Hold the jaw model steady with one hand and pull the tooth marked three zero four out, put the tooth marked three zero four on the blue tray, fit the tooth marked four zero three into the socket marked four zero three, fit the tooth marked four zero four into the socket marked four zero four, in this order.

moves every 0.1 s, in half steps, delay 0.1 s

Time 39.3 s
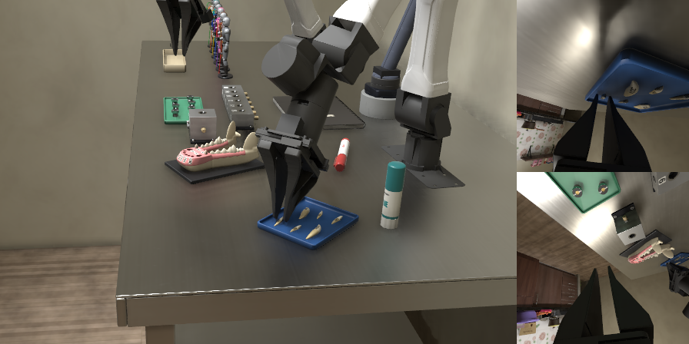C523 R465570557487578439598501480014 L512606451467573440588501453013

hold
L505508503500500500497
L505508503500500500496
L507508503502500498500
L507508503502500498497
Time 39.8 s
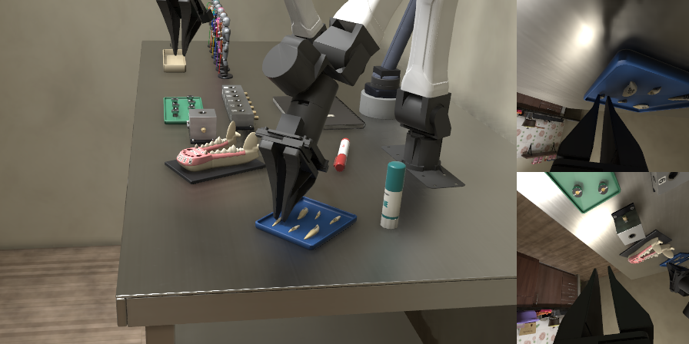C523 R465570557487578439598501480014 L512606451467572439588501453009

L507508505
hold
hold
hold
L507504505504500497496
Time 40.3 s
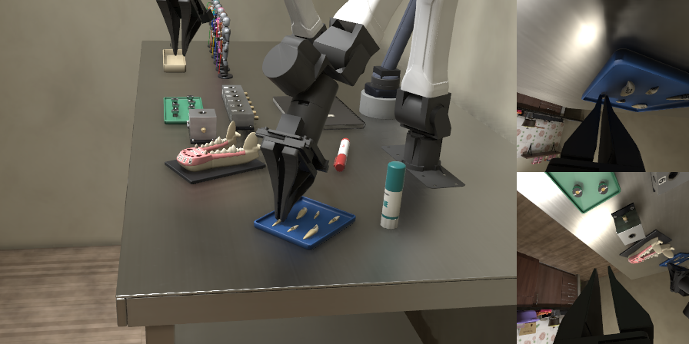C523 R465570557487578439598501480014 L512606451467572439588501453004

L507496505
L505484505
L503472504502502498509
L496458503498506498500
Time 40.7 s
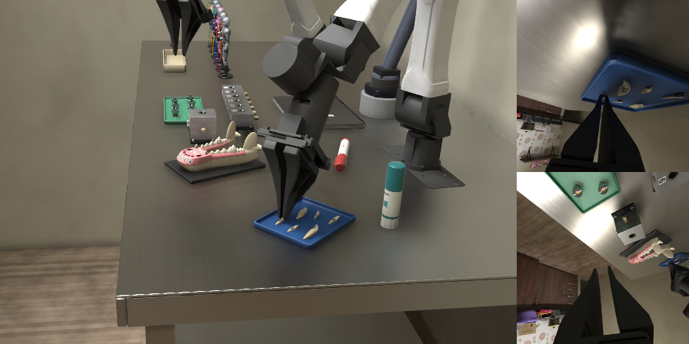C523 R465570557487578439598501480014 L513605452468574441588500453004

L491454504497510494500
L483460509494516491500
L478468516493524485500
L478476522493530481500
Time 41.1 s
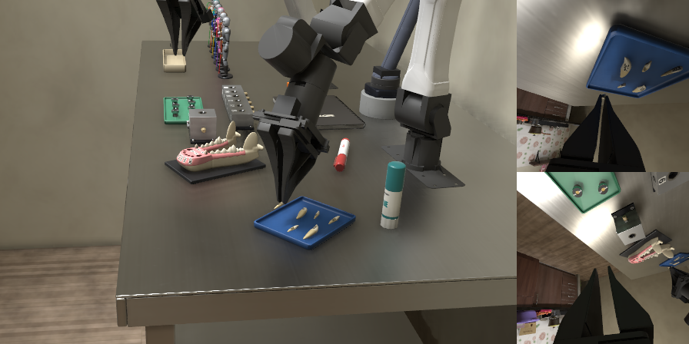C523 R465570557487578439598501480014 L511599454468575442583493444005

L478480522492532477500
L476484525491532475500
L476488525491532475500
L476490527493532473500
